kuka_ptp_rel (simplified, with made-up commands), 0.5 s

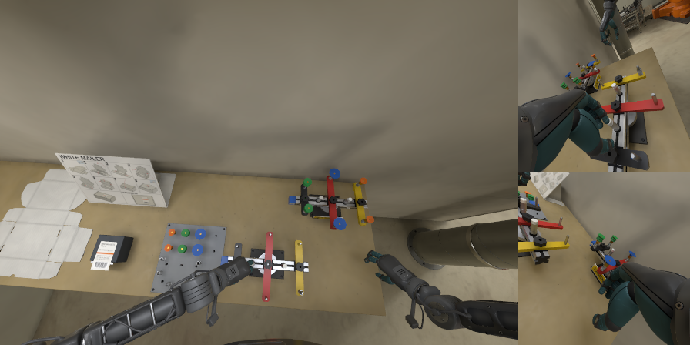R joints -42 102 -49 119 -78 -39 147, 156 -427 1053, 1 0 -100, 93 38 1, 38, tips 15 20 124, 24 73 126, 6 74 125, -10 40 66. L joints -10 50 -62 130 7 -44 7, 170 65 1054, 1 2 -100, -42 91 1, 28, tips 15 -25 124, 24 -69 126, 6 -68 126, -10 -40 66. Torso joints 695. Base. Camera 219 -3 1836, 40 -2 -92, -5 -100 0

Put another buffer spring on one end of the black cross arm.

R: PTP_REL {A1 0.00, A2 0.05, A3 -0.03, A4 0.00, A5 -0.02, A6 -0.04, A7 0.05}
R: GRIP(37.9)
L: PTP_REL {A1 11.22, A2 14.19, A3 -11.15, A4 -0.78, A5 22.29, A6 12.76, A7 -25.24}
L: GRIP(28.0)
